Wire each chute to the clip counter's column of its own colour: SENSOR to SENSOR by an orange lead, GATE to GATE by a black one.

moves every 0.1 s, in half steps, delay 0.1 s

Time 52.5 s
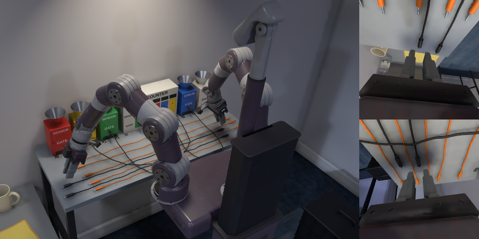C535 R573763630534592522445501584021e571656579 L410764524467592478554499416021e469659513

R501498498
L501498498
hold
hold
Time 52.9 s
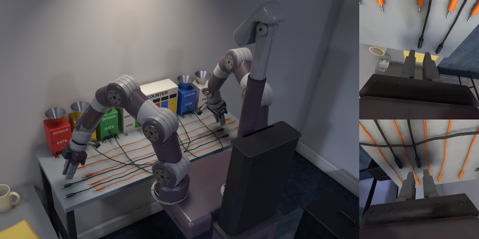C535 R573764630534591522446500584021e571657579 L410764524466591478555500416021e469659513

R504500502 L502500501
hold
hold
hold
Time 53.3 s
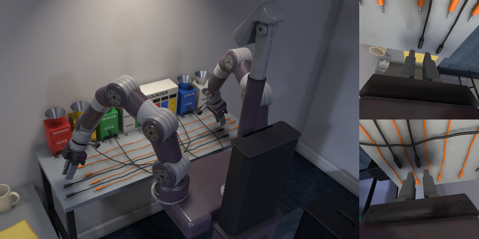C535 R574764630534591522446500584021e571657579 L410764524466591478555500416021e469659513

R501522498500500500496 L502522496
R501544498 L502544496
R501548498 L502548496
R501538498 L503536499
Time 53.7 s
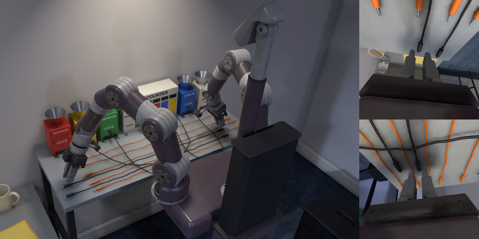C535 R574769630535591522446500584017e570660581 L410769524466591478555500416021e467662514

R501528498 L503526499
R502520496 L503520499
R501510498
L501502498
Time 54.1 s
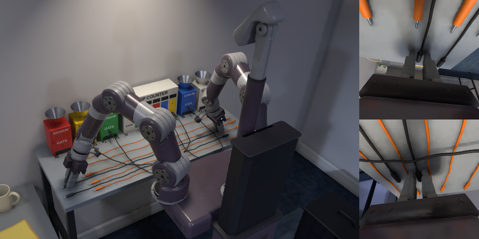C535 R574775630535591522446500584017e568664584 L410776524466591478555500416020e464667516

hold
hold
R501502498499500502484 L501502498499500502480
hold
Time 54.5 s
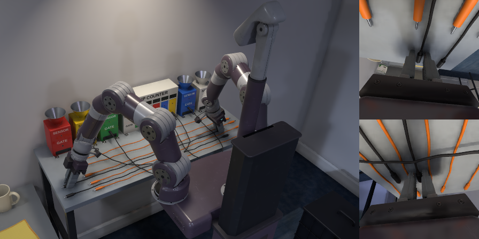C535 R574775630534591522446500584014e568664584 L410776524466591478555500416020e464667516

hold
hold
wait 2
R502472495 L505472494499502497500
R505440489500498500500 L511438490499504497500
